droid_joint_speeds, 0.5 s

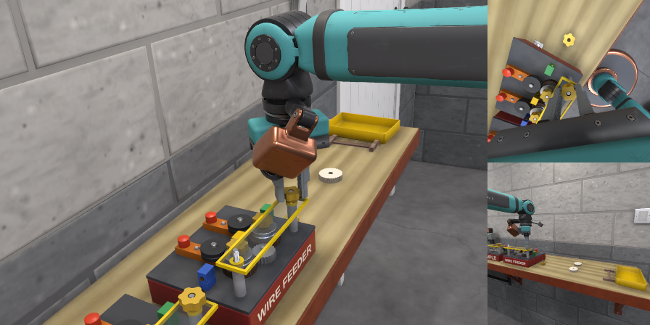R joints 12 -23 116 0 88 -139, 410 -73 1005, 0 0 -100, -80 -60 0, 26. Camera 177 509 1350, 43 -80 -42, -90 -43 -9

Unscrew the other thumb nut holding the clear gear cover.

[0.00, 0.00, 0.00, 0.00, 0.00, -0.59, 1.00]
